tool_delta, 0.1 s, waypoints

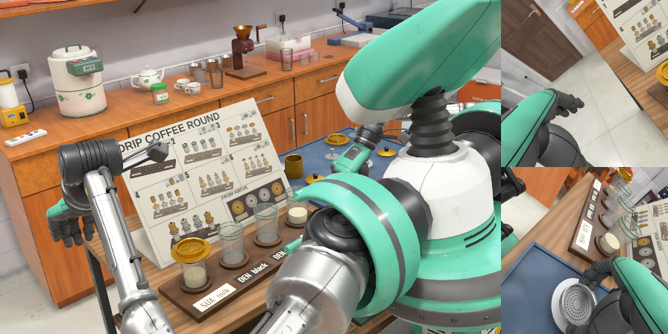R 214 655 1139, -1 100 0, -83 -1 -56, 55, tips 14 11 125, 24 82 125, 7 81 125, -10 40 60, -21 39 55. L -269 442 653, 0 100 0, 63 0 -78, 96, tips 15 12 123, 21 -106 124, 4 -106 125, -13 -107 122, -28 -104 102. Base. Camera 685, -3 43 90, 100 7 0

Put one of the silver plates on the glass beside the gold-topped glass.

R500500470501500500485t502524496i499489499m500489498r500501497l500501498 L500500499499500499500
